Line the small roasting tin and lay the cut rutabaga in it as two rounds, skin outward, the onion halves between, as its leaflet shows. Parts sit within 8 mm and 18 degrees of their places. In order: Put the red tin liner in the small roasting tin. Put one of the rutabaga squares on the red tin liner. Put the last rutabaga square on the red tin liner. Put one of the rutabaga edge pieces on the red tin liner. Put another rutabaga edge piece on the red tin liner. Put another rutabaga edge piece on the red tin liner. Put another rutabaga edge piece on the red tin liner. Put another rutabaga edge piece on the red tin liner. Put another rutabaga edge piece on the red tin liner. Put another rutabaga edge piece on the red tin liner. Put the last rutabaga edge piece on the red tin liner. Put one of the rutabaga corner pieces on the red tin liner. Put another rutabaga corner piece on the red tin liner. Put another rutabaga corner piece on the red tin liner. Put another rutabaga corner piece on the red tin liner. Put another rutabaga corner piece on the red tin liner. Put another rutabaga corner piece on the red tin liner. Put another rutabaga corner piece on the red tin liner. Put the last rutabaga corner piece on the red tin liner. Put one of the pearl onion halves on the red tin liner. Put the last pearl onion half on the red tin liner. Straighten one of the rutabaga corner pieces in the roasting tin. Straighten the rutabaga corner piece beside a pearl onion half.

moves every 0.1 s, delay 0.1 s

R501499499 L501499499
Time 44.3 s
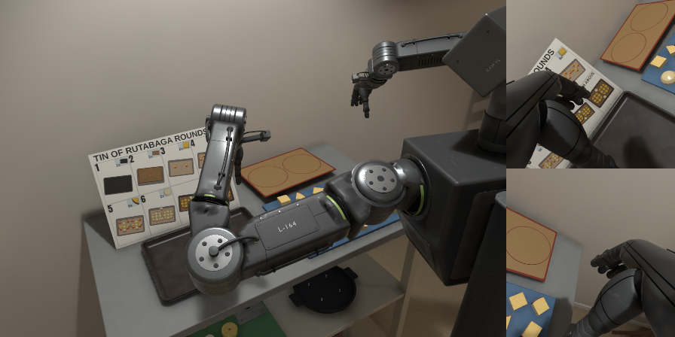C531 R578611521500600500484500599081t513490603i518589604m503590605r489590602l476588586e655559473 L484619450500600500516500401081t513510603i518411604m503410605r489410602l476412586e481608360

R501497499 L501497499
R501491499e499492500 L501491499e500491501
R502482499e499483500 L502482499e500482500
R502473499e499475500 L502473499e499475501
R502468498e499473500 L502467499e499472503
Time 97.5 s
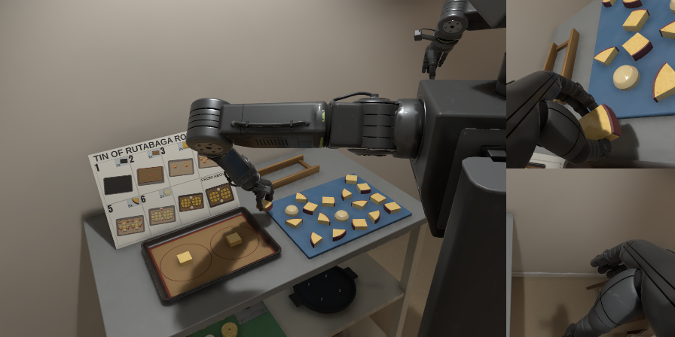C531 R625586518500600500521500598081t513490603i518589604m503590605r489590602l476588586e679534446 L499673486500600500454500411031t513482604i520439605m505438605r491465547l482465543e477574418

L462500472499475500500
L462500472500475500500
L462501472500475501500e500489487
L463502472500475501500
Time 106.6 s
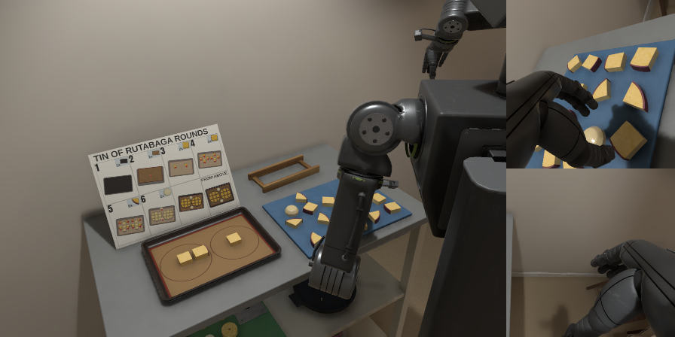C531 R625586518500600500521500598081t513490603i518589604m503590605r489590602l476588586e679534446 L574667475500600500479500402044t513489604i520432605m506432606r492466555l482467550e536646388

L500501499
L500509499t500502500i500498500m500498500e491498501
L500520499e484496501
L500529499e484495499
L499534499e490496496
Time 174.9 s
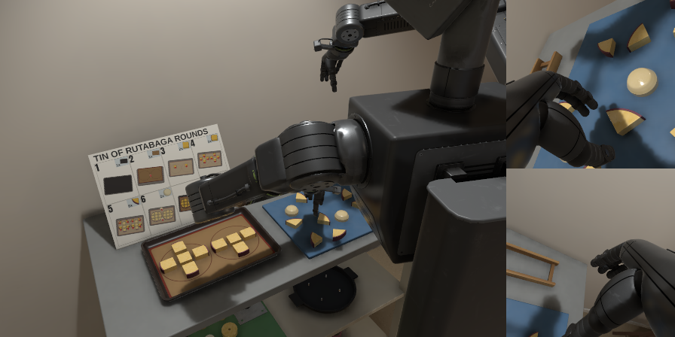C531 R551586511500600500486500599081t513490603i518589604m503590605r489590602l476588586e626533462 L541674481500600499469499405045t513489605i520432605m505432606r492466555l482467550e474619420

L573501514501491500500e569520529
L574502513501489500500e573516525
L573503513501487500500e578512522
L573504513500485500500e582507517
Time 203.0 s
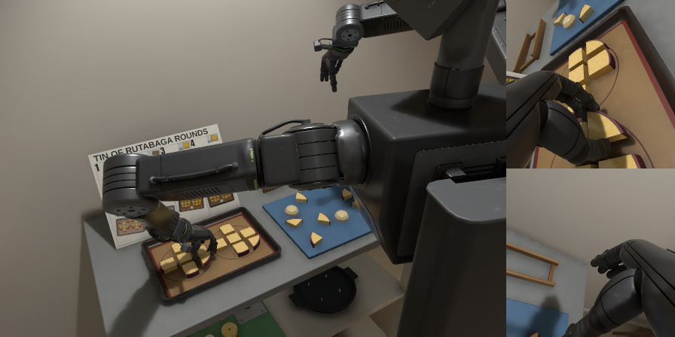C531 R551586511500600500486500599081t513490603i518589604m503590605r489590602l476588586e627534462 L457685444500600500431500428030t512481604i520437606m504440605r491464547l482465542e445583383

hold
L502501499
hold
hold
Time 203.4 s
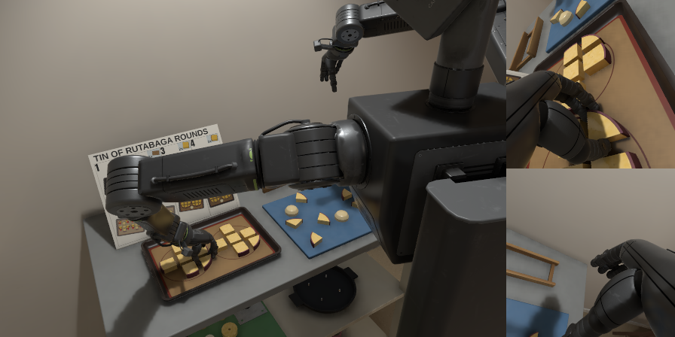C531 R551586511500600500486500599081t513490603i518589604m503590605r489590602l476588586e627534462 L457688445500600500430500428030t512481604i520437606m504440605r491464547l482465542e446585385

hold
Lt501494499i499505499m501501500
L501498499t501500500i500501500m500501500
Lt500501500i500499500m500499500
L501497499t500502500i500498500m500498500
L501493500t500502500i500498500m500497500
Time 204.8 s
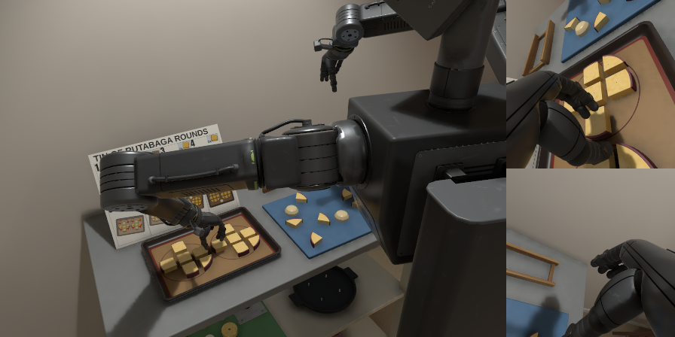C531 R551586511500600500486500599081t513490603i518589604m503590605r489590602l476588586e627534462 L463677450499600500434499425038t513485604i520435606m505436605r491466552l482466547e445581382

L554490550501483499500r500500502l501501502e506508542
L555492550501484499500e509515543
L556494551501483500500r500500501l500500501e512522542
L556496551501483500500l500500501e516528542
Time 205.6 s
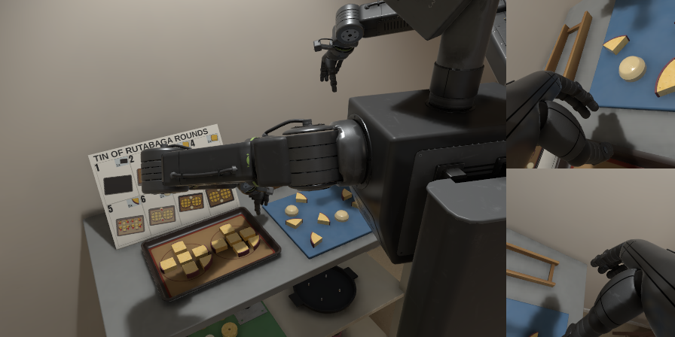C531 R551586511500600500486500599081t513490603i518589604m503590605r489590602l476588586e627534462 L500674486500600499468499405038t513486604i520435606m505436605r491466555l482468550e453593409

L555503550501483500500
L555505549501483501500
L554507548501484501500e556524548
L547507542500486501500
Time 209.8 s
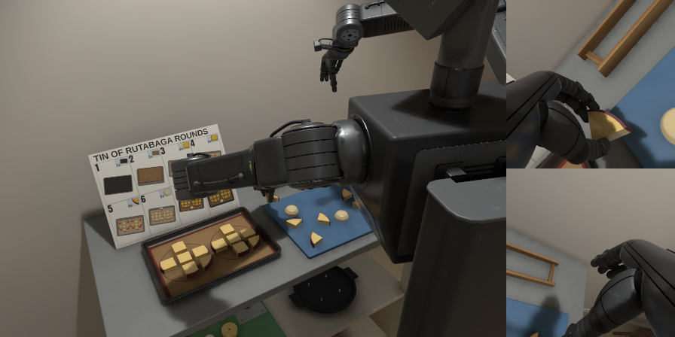C531 R551586511500600500486500599081t513490603i518589604m503590605r489590602l476588586e627533462 L502674496501600500536500407029t512481604i520437605m505442604r492465548l482465543e463604419

L446516463500478501500
L456518470499482501500
L470514479499488500500
hold
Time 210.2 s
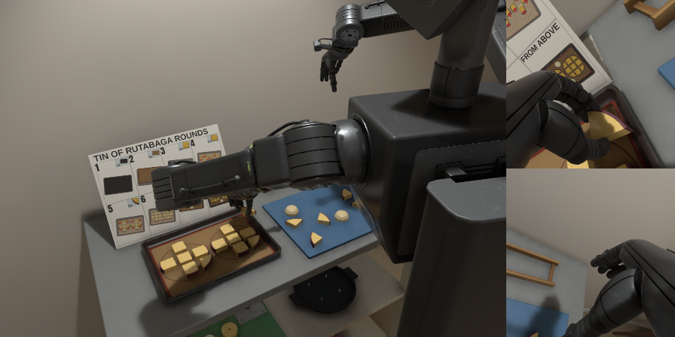C531 R551586511500600500486500599081t513490603i518589604m503590605r489590602l476588586e627533462 L483678484500600501559500419029t512481604i520437605m505442604r492464548l482465543e456603408

L494503495
L499500498500499501500
hold
hold
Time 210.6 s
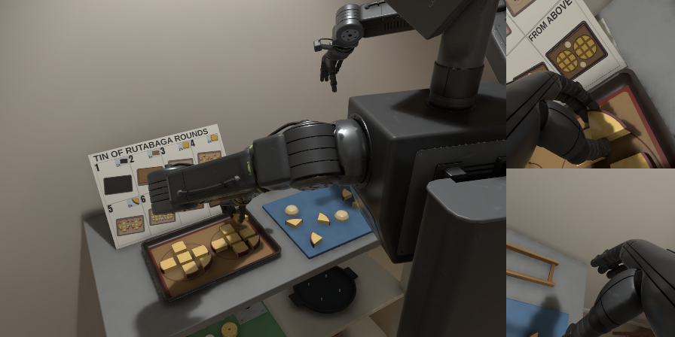C531 R551586511500600500486500599081t513490603i518589604m503590605r489590602l476588586e627533462 L479680481500600500563500422029t512481604i520437605m505442604r492464548l482465543e455603406

L501508498
L500516498500499500500
L500521498
L500519499
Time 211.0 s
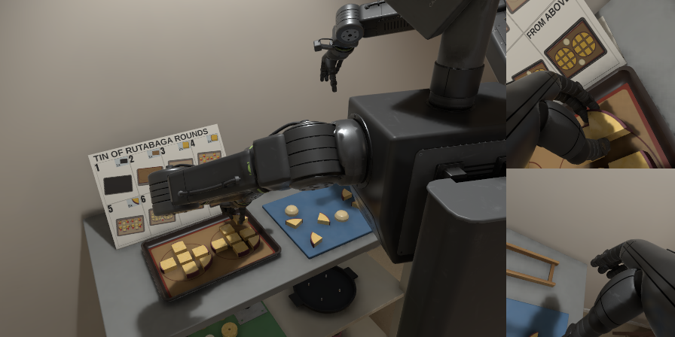C531 R551586511500600500486500599081t513490603i518589604m503590605r489590602l476588586e626533462 L479683481500600500564500423029t512481604i520437605m505442604r492464548l482465543e456604406

L501513499t502489498m501500500r500499499
hold
hold
hold
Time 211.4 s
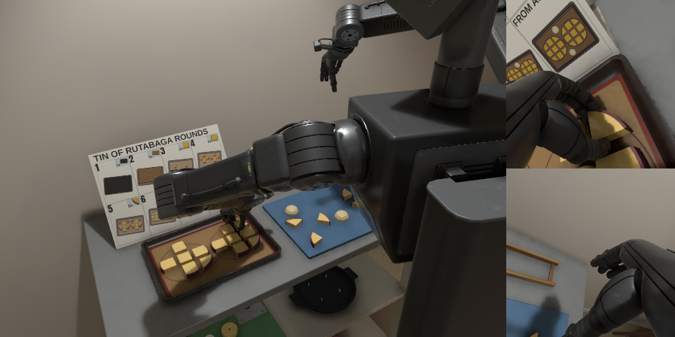C531 R551586511500600500486500599081t513490603i518589604m503590605r489590602l476588586e626533462 L478688481500600500564500423029t512481604i520437605m506442604r492464547l482465543e457606407

L501499499t501492499i499507499
L501498499t500497500i499502500
Lt500501500i500499500m500499500
L501497499t500501500i500499500m500498500
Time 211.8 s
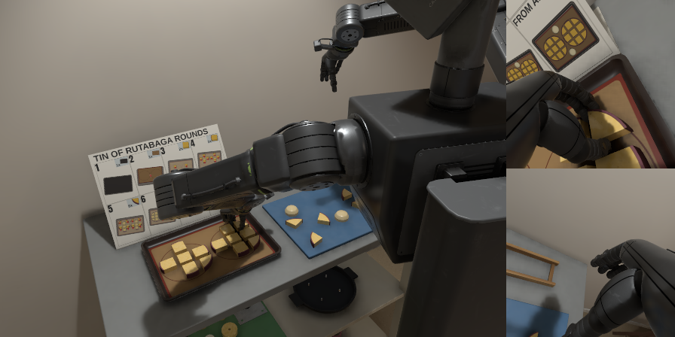C531 R551586511500600500486500599081t513490603i518589604m503590605r489590602l476588586e626533462 L478688481500600500564500423030t512482605i520436606m506441604r492464547l482465543e457607407

L501493499t500502500i500498500m500497500
L501487499t500502500
L501483499m500498500
L503480499
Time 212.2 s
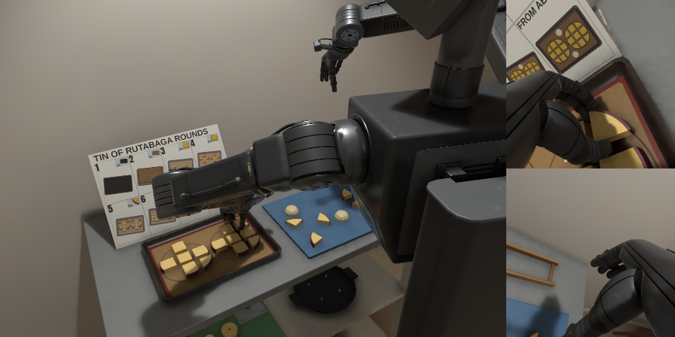C531 R551586511500600500486500599081t513490603i518589604m503590605r489590602l476588586e626533462 L478686481500600500564500423035t512484604i520434606m506439604r492464547l482465543e457606407

L513477500500502500500t500501500i500501500m500498500r500501502l500501502
L524474500500505500500t500501500i500502500m500498501l500501503e498492506
L535477501500511500500r500502506l501502503
L541482501500517500500r500501503l501501504
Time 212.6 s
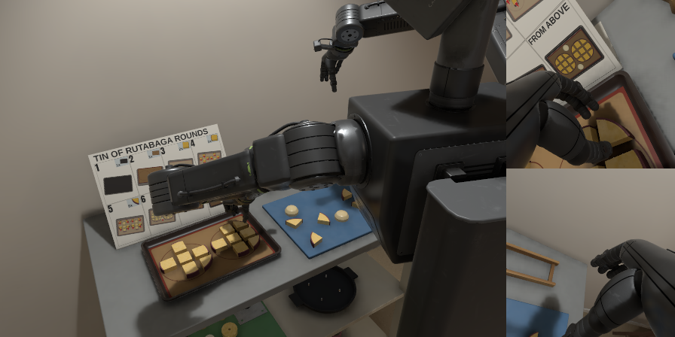C531 R551586511500600500486500599081t513490603i518589604m503590605r489590602l476588586e627533462 L483678481500600500562500421036t512485604i520435606m506437605r492465549l482466545e456603406

L544488502500521500500l500500503
L545491501500523500500r500500502l500500503
L546494501500524500500
L548495501500524500500
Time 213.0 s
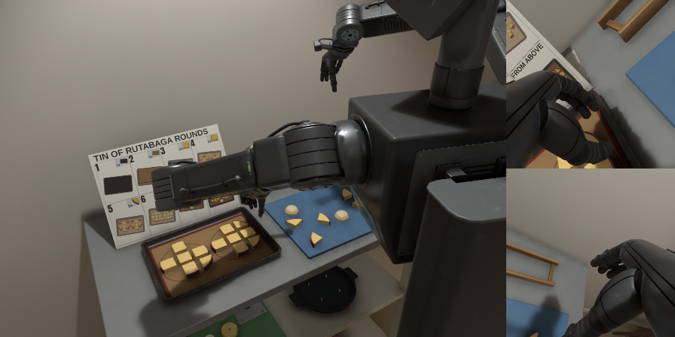C531 R551586511500600500486500599081t513490603i518589604m503590605r489590602l476588586e626534462 L496674482500600500542500409036t512485604i520436606m506436605r492466553l482467549e456603409

L554497502500523500500r500500502l500500501e513506520
L561498503500522499500e518508525
L566501503500520500500e524512529
L569502503500518500500r500501501e529515530
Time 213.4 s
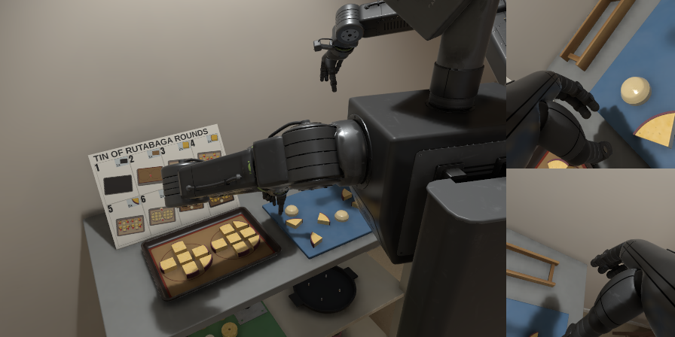C531 R551586511500600500486500599081t513490603i518589604m503590605r489590602l476588586e626534462 L514674483500600500517500401036t512485604i520436606m506436605r492466555l482467550e460605415

L569505502500518500500e533517530
L566507502500518500500e533516528
L557508501500517499500e530513524
L545507501500514499500
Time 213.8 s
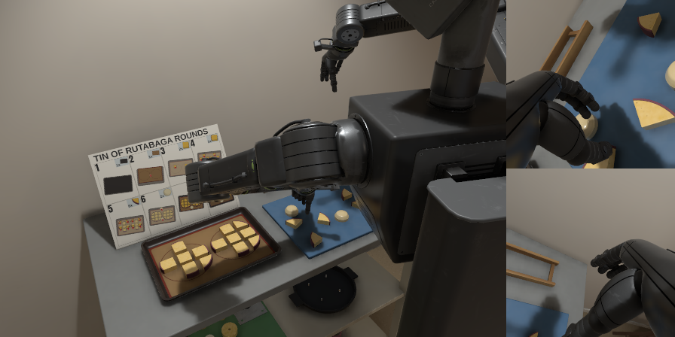C531 R551586511500600500486500599081t513490603i518589604m503590605r489590602l476588586e626533462 L536676484499600500496500400036t512485604i520436606m506436605r492467556l482467550e470610424

L528504500500509499500
hold
hold
hold
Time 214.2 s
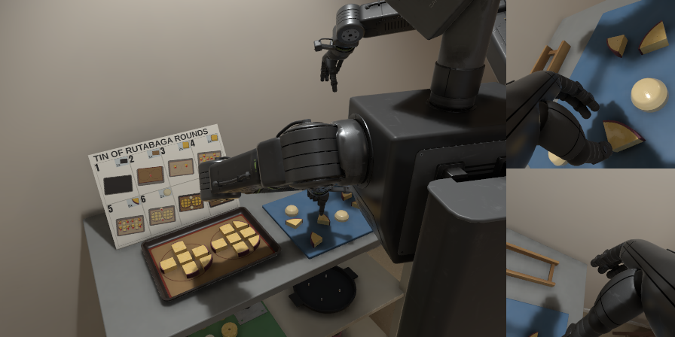C531 R551586511500600500486500599081t513490603i518589604m503590605r489590602l476588586e626533462 L545677485500600500486500401036t512485604i520436606m506436605r492467556l482467550e476613429

hold
hold
L500509500t500505500i500496500m499495500
L499518500500500501500
L499524500
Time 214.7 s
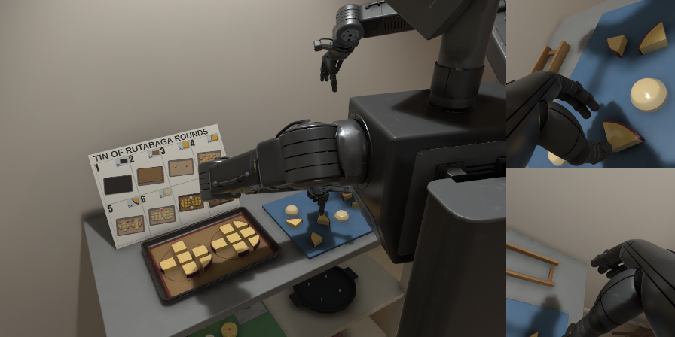C531 R551586511500600500486500599081t513490603i518589604m503590605r489590602l476588586e626533462 L545678485500600500486500401038t512486604i520435606m506435605r492467556l482467550e476613429

L500523499m500499500
L501516499501500500500
hold
hold
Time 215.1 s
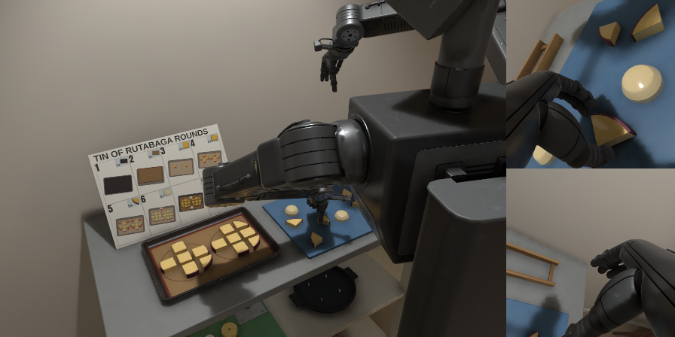C531 R551586511500600500486500599081t513490603i518589604m503590605r489590602l476588586e626533462 L545685485500600500486500401045t512489604i520432606m505432605r492467556l482467550e478616428

hold
L500499499
hold
Lt501494500i500506500m500506500
Lt501488500i500511500m500511500
Lt501497500i499501500m500501500
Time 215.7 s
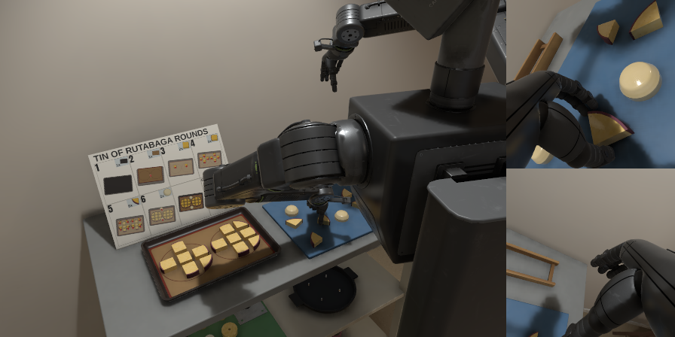C531 R551586511500600500486500599081t513490603i518589604m503590605r489590602l476588586e626533462 L545686485500600500486500401043t512489604i520433606m505433605r492467556l482467550e478617427

Lt500493499i499503499m500503499r500499499l500500499
Lt501490498i499505499m500503499r500500497l501500498
Lt501488498m500505499
Lt501489498i499507499m500505499l501500498
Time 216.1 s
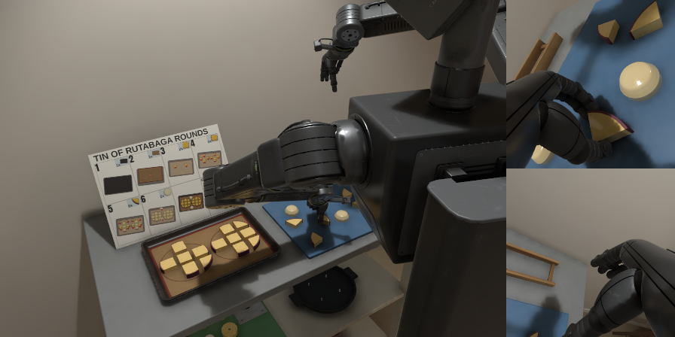C531 R551586511500600500486500599081t513490603i518589604m503590605r489590602l476588586e626533462 L545686485500600500486500401033t513483604i520437605m505438605r492466555l482467549e478617427

Lt501489498i499509498r500500498l500500498
L501496499i499510498m500503499r500500498
L501490499r500500498l500500498
L500484499t501489498r500500498
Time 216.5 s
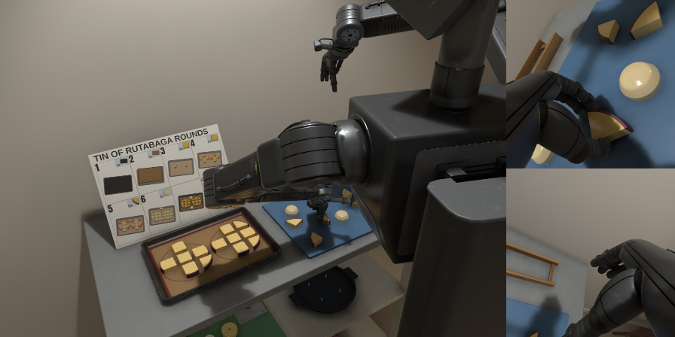C531 R551586511500600500486500599081t513490603i518589604m503590605r489590602l476588586e626533462 L545686485500600500486500401029t513481604i520437605m505441604r492467552l482467547e478617427

L500481499
L493480498500499500500m500501500r500500498l500499498e491488502
L482481495500497500500e483485496
L464482492500493500500
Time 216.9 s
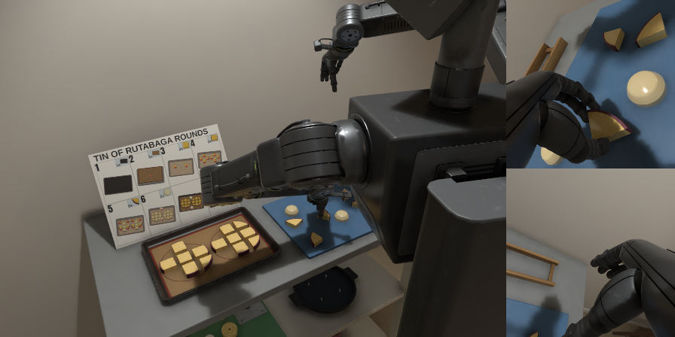C531 R551586511500600500486500599081t513490603i518589604m503590605r489590602l476588586e626533462 L545680485500600501486501401028t512481604i521437605m505442604r492467550l482467545e477614428

L450486488499489500500r499499499l500499499
L439488486499485500500
L434492484499483500500
L433493484500483500500e467480465
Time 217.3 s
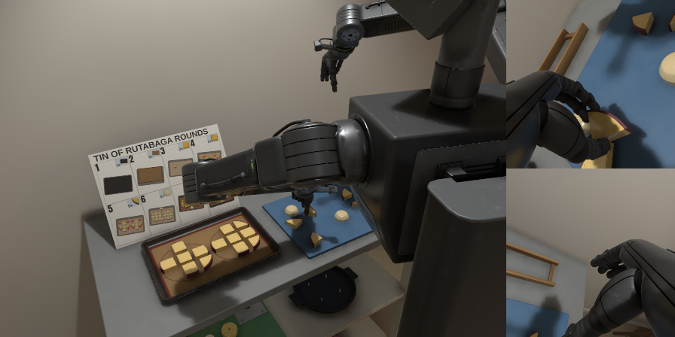C531 R551586511500600500486500599081t513490603i518589604m503590605r489590602l476588586e627533462 L530675482500600500497500400029t512481604i521437605m505442604r492466548l482465543e467609421

L433495484500483500500t502489498r500499499e470478465
L433496485500483501500e473477466
L433498485500484501500e477478466
L433499484500484501500
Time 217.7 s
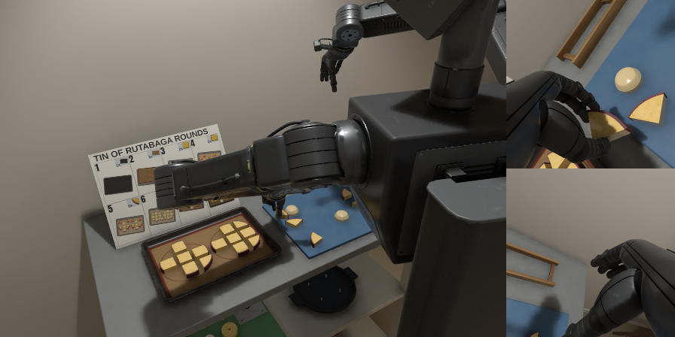C531 R551586511500600500486500599081t513490603i518589604m503590605r489590602l476588586e626533462 L511674477501600500514500401028t512481604i521437605m505442604r491465548l482465543e456602409

L433500484500484500500
L433500484500484500500
L432501484500484500500
L433502485500484501500
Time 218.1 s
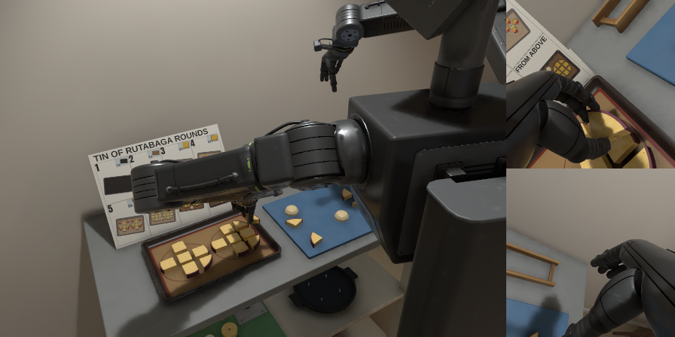C531 R551586511500600500486500599081t513490603i518589604m503590605r489590602l476588586e626533462 L485674472501600500534500406028t512481604i521437605m505442604r491465547l482465543e450595397

L433505484500484501500
L434509485500484501500t503489497i498510498r500499499
L435512485500484500500
L442514486500486500500
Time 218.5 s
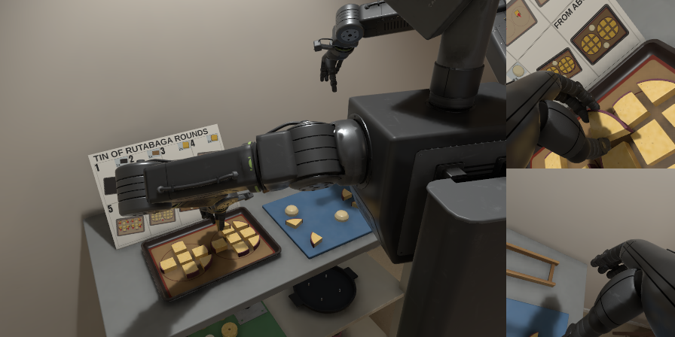C531 R551586511500600500486500599081t513490603i518589604m503590605r489590602l476588586e627533462 L463676467500600500550500414028t513481604i521437605m505442604r491465547l482465543e447590389

L452512488500488500500
L467509491500492501500
L482504495
hold
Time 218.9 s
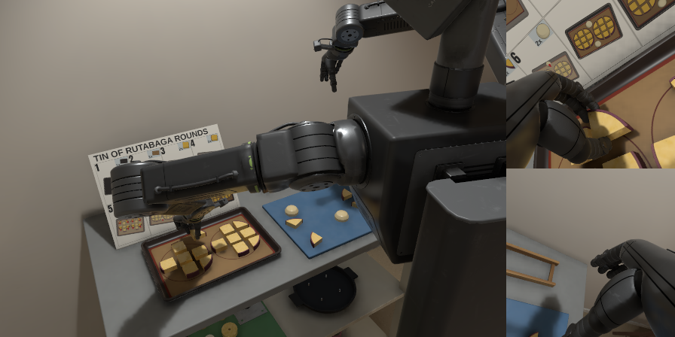C531 R551586511500600500486500599081t513490603i518589604m503590605r489590602l476588586e627533462 L446680463501600500562499422028t514481604i520437605m505442604r492464547l482465543e446589387

hold
hold
Lt500489497
L501500499
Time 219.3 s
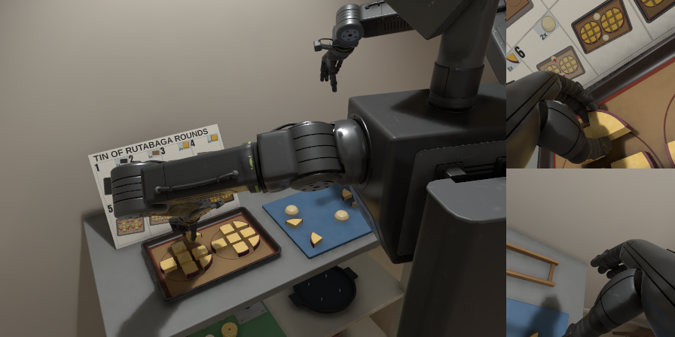C531 R551586511500600500486500599081t513490603i518589604m503590605r489590602l476588586e627533462 L444681463500600500563500423028t514481604i520437605m505442604r492464547l482465543e447589387

L501507499500501500500
L500514498500503500500
L501518498e503509509
L501518498e503509509
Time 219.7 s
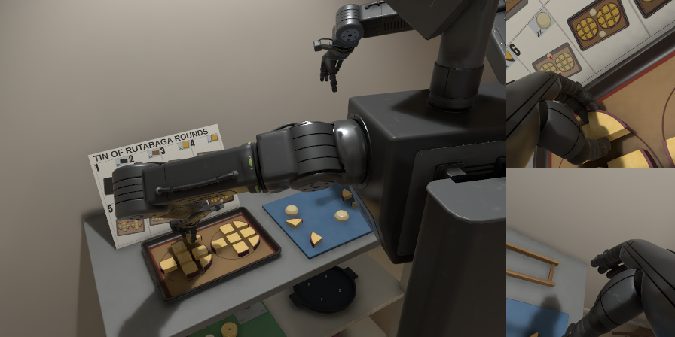C531 R551586511500600500486500599081t513490603i518589604m503590605r489590602l476588586e627533462 L443684462500600500562500422028t513481604i520437605m505442604r492464547l482465543e447590387

L501512499
hold
hold
hold
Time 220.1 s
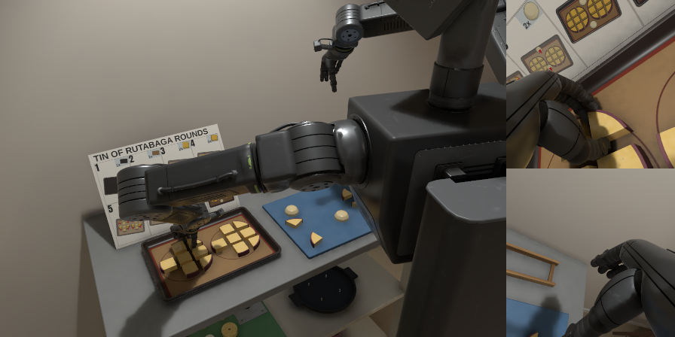C531 R551586511500600500486500599081t513490603i518589604m503590605r489590602l476588586e627534462 L443688462500600500561500421028t513481604i520437605m505442604r492464547l482465543e447592389

Lt501492499i499507499m501500500
L501498499t500497500i500503500m501500500
Lt500501500i500499500m500499500
L501497499t500501500i500499500
L501493499t500502500i499498500m499498500
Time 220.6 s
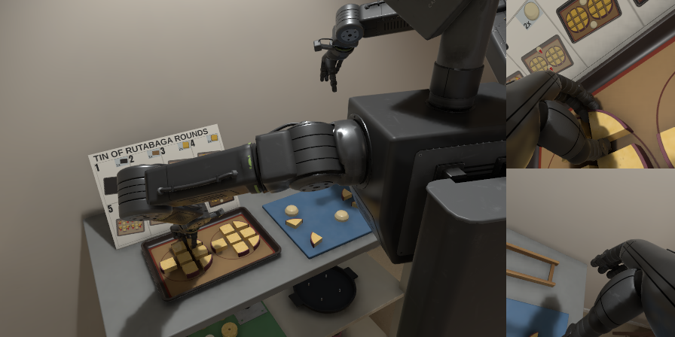C531 R551586511500600500486500599081t513490603i518589604m503590605r489590602l476588586e627534462 L443688462500600500561500421030t512481604i521437606m505442605r492464547l482465543e447592389

L501487499m500498500
L502482499m500498500
L505479500
L515477503500503500500t500501500m500497500r500500501l500500501
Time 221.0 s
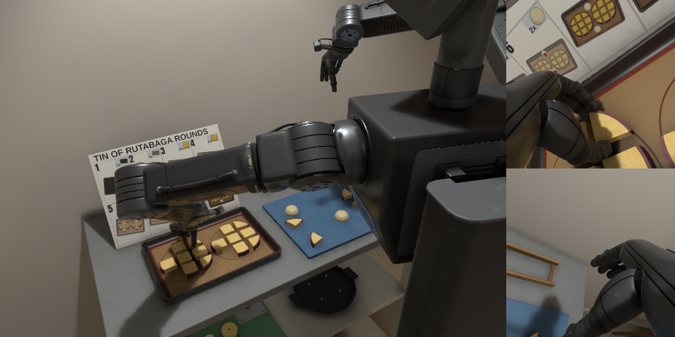C531 R551586511500600500486500599081t513490603i518589604m503590605r489590602l476588586e627534462 L444685462500600500561500421034t512483604i520434606m505439605r492464547l482465543e447590388

L530477507500506500500i500501500r500502505l500501503
L546480512500512500500t500502500r500501504l500501502
L558485514500518501500m500499501r500502504l501502504
L565490516500522500500i500501500r500500504l500500503
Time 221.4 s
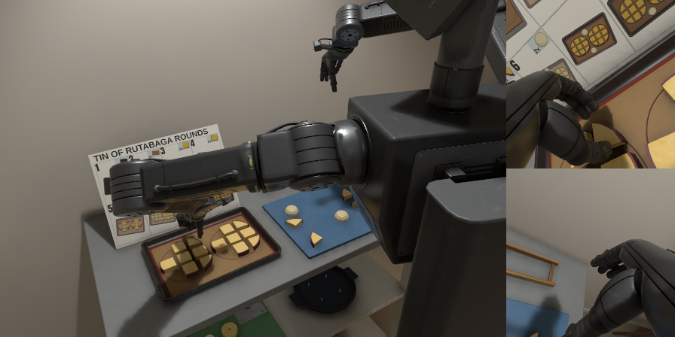C531 R551586511500600500486500599081t513490603i518589604m503590605r489590602l476588586e627534462 L451677464500600500557500418036t512484604i520435606m505437605r492466550l482466545e446588387

L569492517500524500500
L570494518500524500500r500499503l500500501e507513525
L571495518500524500500r500500502l500500501
L571496518501523500500
